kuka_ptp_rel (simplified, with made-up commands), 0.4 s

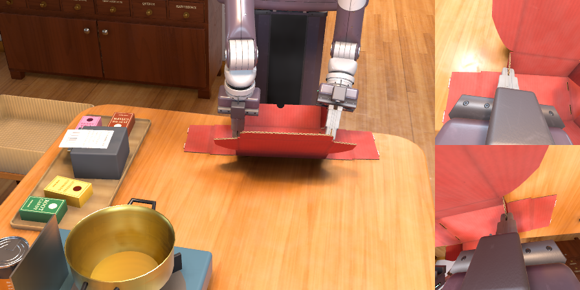R joints -10 66 15 60 0 47 9, 521 -110 70, -16 -3 -99, 2 -100 3, 2. L joints -9 50 41 95 -1 -50 8, 495 115 60, 68 -12 -72, -7 -99 10, 2. Torso joints 755. Base. Camera 1646 -14 789, -82 -11 -56, -13 99 -1

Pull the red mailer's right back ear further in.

R: PTP_REL {A1 0.02, A2 0.51, A3 -0.25, A4 -0.54, A5 0.01, A6 0.36, A7 -0.04}
R: GRIP(0.3)
L: PTP_REL {A1 -0.08, A2 -0.16, A3 -0.22, A4 0.05, A5 0.23, A6 0.72, A7 -0.18}
L: GRIP(24.7)
